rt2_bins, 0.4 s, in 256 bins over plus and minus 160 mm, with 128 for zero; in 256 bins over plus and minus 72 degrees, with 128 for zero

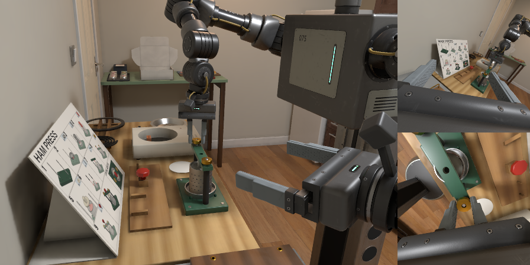R 434 -123 1005, 0 0 -100, 94 -34 0, 28. L 497 419 1178, 45 -89 -7, -89 -45 9, 110. Camera 716 763 1364, -29 -89 -34, -95 30 2

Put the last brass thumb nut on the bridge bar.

0 129 128 128 128 128 46 209 128 128 128 128 128 128 0
